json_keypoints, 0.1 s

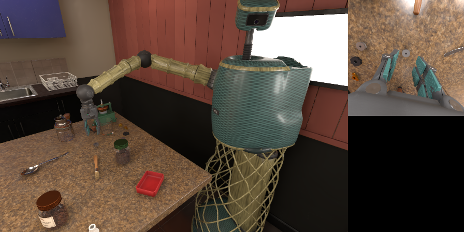R 876 -223 107, 0 0 -100, 100 -4 0, 45. Base. Camera 730 838 637, -29 -86 -41, -95 32 0
{"arm": {"points": [875.7, -223.5, 227.2, 843.2, -222.1, 107.2, 908.3, -224.6, 107.3]}, "base": [0.0, 0.0, 0.000]}

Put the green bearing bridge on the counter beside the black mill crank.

{"arm": {"points": [873.5, -234.9, 279.9, 841.8, -227.9, 159.9, 905.4, -241.7, 159.9]}, "base": [0.1, 0.0, 0.000]}
